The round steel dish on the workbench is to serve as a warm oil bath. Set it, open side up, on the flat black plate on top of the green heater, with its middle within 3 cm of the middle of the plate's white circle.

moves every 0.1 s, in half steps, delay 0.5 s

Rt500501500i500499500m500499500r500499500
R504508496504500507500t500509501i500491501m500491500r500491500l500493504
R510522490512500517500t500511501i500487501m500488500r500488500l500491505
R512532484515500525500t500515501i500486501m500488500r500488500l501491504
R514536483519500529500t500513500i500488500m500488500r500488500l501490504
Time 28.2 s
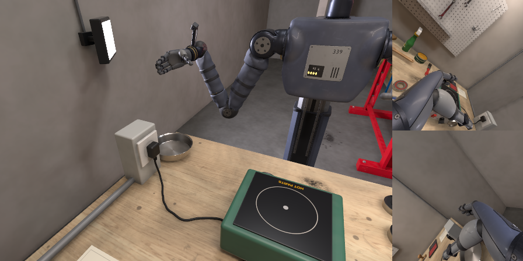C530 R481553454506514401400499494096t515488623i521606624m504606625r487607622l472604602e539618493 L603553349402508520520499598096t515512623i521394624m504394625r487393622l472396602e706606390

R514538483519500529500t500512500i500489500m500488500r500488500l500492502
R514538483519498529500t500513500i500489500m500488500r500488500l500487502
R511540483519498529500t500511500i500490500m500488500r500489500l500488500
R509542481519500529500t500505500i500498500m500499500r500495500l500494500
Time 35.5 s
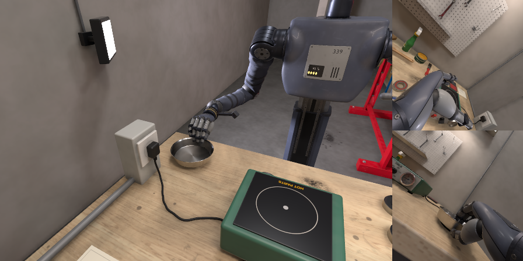C530 R504617420473562426479421442011t515535625i521563625m504559625r487558622l472563609e572609529 L603553349402508520520499598096t515512623i521394624m504394625r487393622l472396602e706606391

Rt500503499i500499500m500499499l500499500
Rt500513496i500497498m500498498
Rt502523492i499491496m500495497r500498499
Rt503528488i499487495m501492496r501496499l501498499
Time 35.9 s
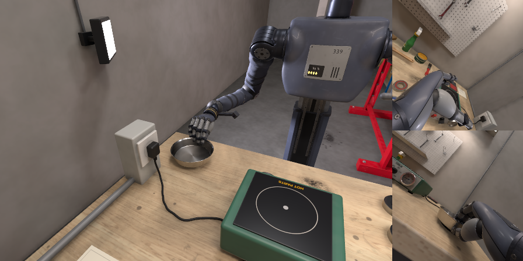C530 R504617420473562426479421442003t516538625i521558626m504554626r487559622l472563609e572609529 L603553349402508520520499598096t515512623i521394624m504394625r487393622l472396602e706606391

R500498500i499487495m501491496l501497499
R500496500t502524489i499486494m501491495
R500488500r500496498l500499500
R503474500
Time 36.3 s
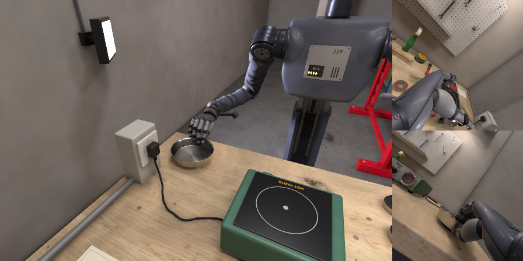C530 R504617420473562426479421442000t516541624i521557625m504553626r487559621l472563609e572609529 L603553349402508520520499598096t515512623i521394624m504394625r487393622l472396602e706606391

R506454497499498501500r500497499
R513432493499496501500
R522418480497494500500e461490510
R531414461497492500500e499538455
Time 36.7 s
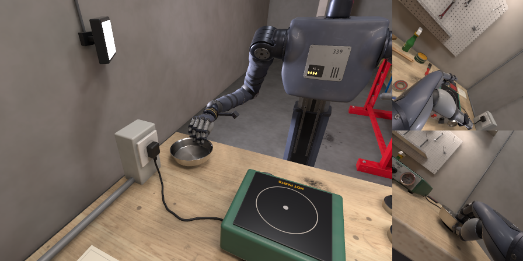C530 R504616420473562426479422442000t516542624i520558625m504553625r488558621l473561609e571609530 L603553349402508520520499598096t515512623i521394624m504394625r487393622l472396602e706606391

R535424442497494500500e513568411
R536440424497496500500
R539456413499496501500
R543464411499494501500e480540396
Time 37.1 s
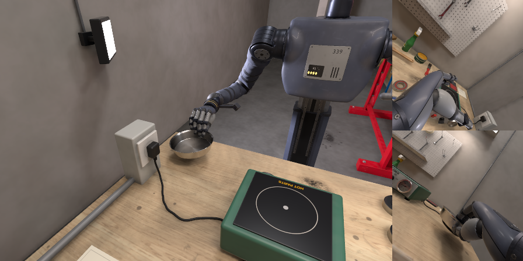C530 R508601417476562425481421441000t516542624i520558625m504553625r488556621l473561609e562604535 L603553349402508520520499598096t515512623i521394624m504394625r487393622l472396602e706606391

R549466414499494501500e467522419
R557466419499494501500t500524488m500493496e464512427
R566468425497494500500e468508432
R570470429497494500500e473506433
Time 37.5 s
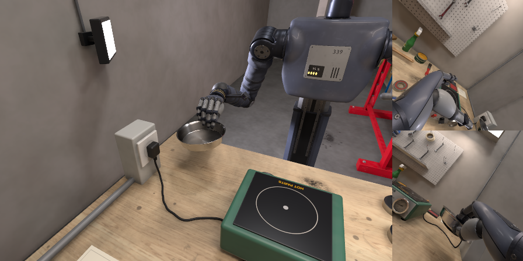C530 R515590402478562424483421441000t516542624i520558625m505552625r488556621l473561609e564619511 L603553349402508520520499598096t515512623i521394624m504394625r487393622l472396602e706606390

R573474429499494501500e474502431
R572480427499494501500e473498430
R564492426499494501500e470494436
R554504425499492501500e464488444
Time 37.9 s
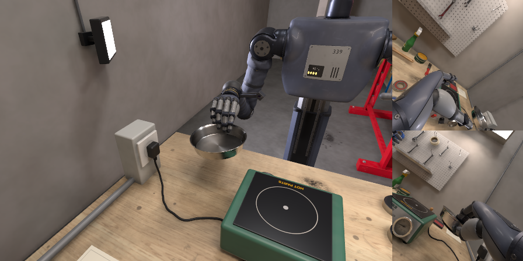C530 R527583383481561423485421440000t516542624i520558625m504553625r488556621l473561609e557623493 L603553349402508520520499598096t515512623i521394624m504394625r487393622l472396602e706606390

R545512427e465486453
R535518437497496500500e478490460
R527520448497496500500e485492469
R522520460497496500500e485492478
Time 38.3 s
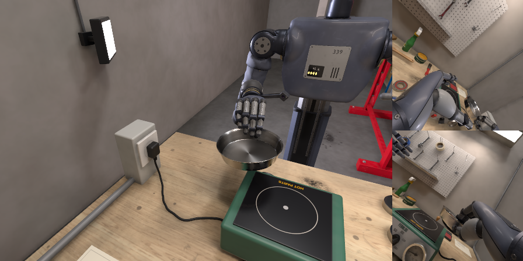C530 R542579367484561423487421440000t516542624i520558625m504553625r488556621l473561609e551623478 L603553349402508520520499598096t515512623i521394624m504394625r487393622l472396602e706606390

R513514474499496501500t499524489i501485494m501493497e487492488
R505506489e493496496
R501500499e497498500
hold
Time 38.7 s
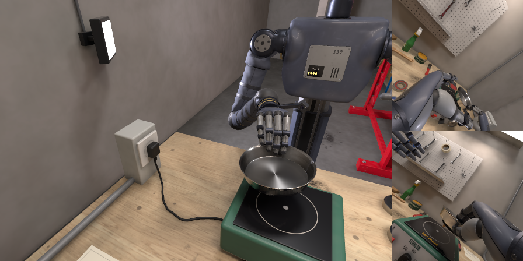C530 R551583352487561422490421440000t516542624i520558625m504553625r488556621l473561609e546621468 L603553349402508520520499598096t515512623i521394624m504394625r487393622l472396602e706606390

hold
hold
R500508497499500501500
R503520491499500504500
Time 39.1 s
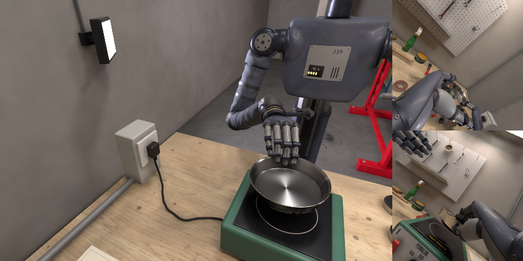C530 R553585349488561422491421439000t516542624i522558625m505553626r488557621l473561609e544619466 L603553349402508520520499598096t515512623i521394624m504394625r487393622l472396602e706606390

R504526490
R504524493499500504500
R503520494
R503516497500500503500
R501512499500500503500
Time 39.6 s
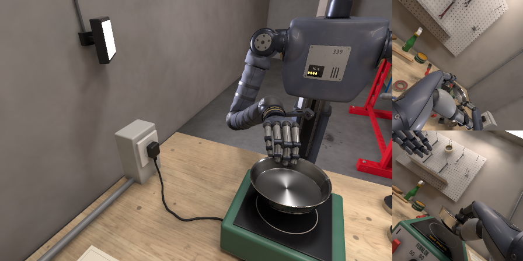C530 R553587347487561422492421439000t516542624i522558625m505553626r488557621l473561609e545620466 L603553349402508520520499598096t515512623i521394624m504394625r487393622l472396602e706606390

R500510500
R500504500499500501500
R500500503i498486495r500497499l501499500
hold
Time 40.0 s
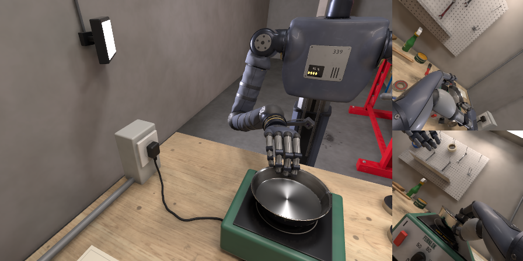C530 R553592346486561422493421439000t516542624i522558625m505553626r488557621l473561609e547621467 L603553349402508520520499598096t515512623i521394624m504394625r487393622l472396602e706606390

hold
R500500500503500500500t499518492i500489496m500495497
Rt499506498i500496499m500498499r500499500
R500500500503500500500t500499500i500501500m500501500r500501500l500501500
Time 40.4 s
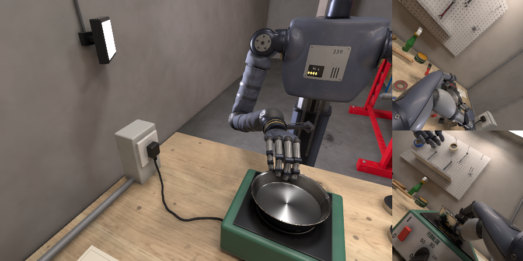C530 R553594346485561422494421439000t516542624i522558625m505553626r488557621l473561609e547621468 L603553349402508520520499598096t515512623i521394624m504394625r487393622l472396602e706606390

R499500501t500498500i500502500m500502500r500502500l500503500
R499498501t500497500i500503500m500503500r500504500l500503500
R500494503t500496500i500504500m500504500r500504500l500503500
R502482507t499485500i500512499m500512499r500512500l500510500
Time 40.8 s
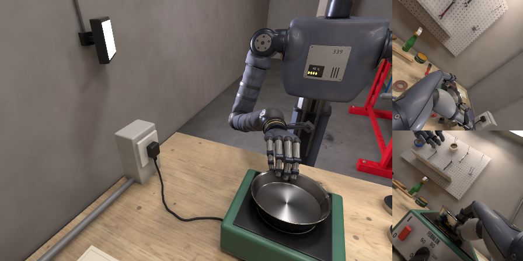C530 R553594346485562423494422438000t516542624i521558625m505553626r487557621l473561609e547621467 L603553349402508520520499598096t515512623i521394624m504394625r487393622l472396602e706606391

R500472511497500500500t499479500i500519499m500520499r500517500l500516501
R499460516t499477500i500520500m500523500r500521500l499520501
R498448520497500500500t499484500i500511500m500515500r500512500l500512500
R495438526m499507500l500504499
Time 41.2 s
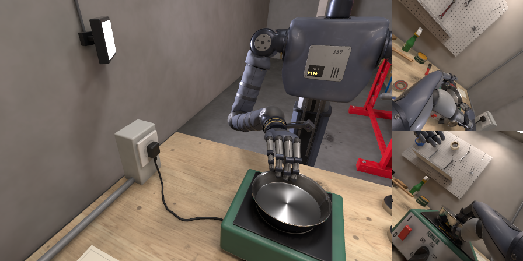C530 R553593346485563424494423437006t516538624i521562626m505557626r487561622l473564609e546620467 L603553349402508520520499598096t515512623i521394624m504394625r487393622l472396602e706606391

R491436530497500500500l500502499
R488442533496500502500l500501499
R487450534
R487462534l500499500
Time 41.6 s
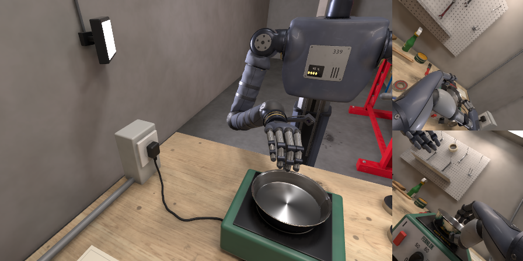C530 R553586349485562423494422438048t515517624i521582625m505578625r487581622l472584610e544619466 L603553349402508520520499598096t515512623i521394624m504394625r487393622l472396602e706606390

R488470533497500500500e475490509
R491478527e481494512
R492486523e488496510
R496492513e493498507
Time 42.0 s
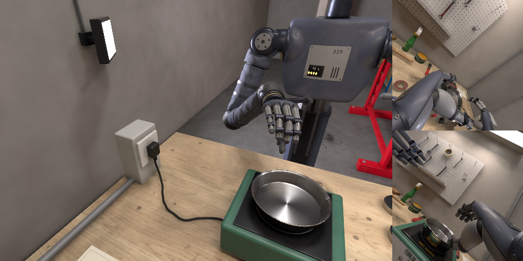C530 R551572356485560421495420440056t515511624i521583625m504582625r487583622l473585609e538617464 L603553349402508520520499598096t515512623i521394624m504394625r487393622l472396602e706606391

Re497498503
hold
hold
hold
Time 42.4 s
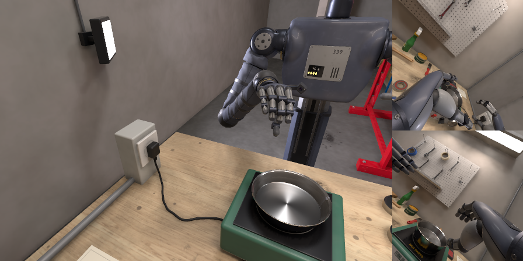C530 R549567362485559420495419441056t515511624i521583625m504582625r487583622l473585609e534615467 L603553349402508520520499598096t515512623i521394624m504394625r487393622l472396602e706606390

hold
hold
hold
hold
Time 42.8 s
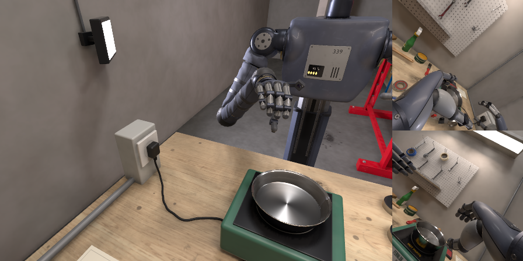C530 R548566363485559420495419441056t515511624i521583625m504582625r487583622l473585609e533615467 L603553349402508520520499598096t515512623i521394624m504394625r487393622l472396602e706606391

hold
hold
hold
hold
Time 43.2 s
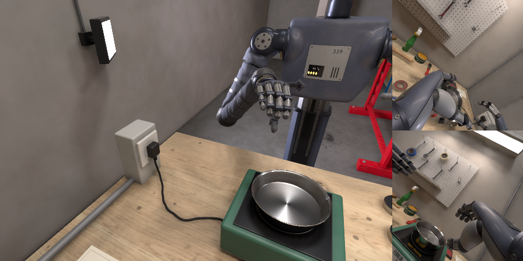C530 R548566363485559420495419441056t515511624i521583625m504582625r487583622l473585609e533615467 L603553349402508520520499598096t515512623i521394624m504394625r487393622l472396602e706606391

hold
hold
hold
hold
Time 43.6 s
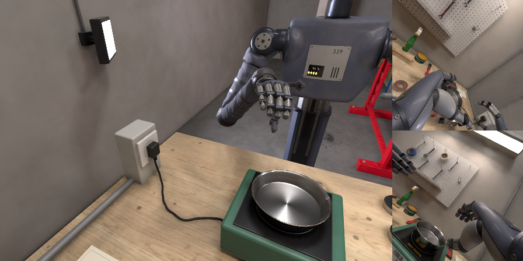C530 R548566363485559420495419441056t515511624i521583625m504582625r487583622l473585609e533615467 L603553349402508520520499598096t515512623i521394624m504394625r487393622l472396602e706606391

done
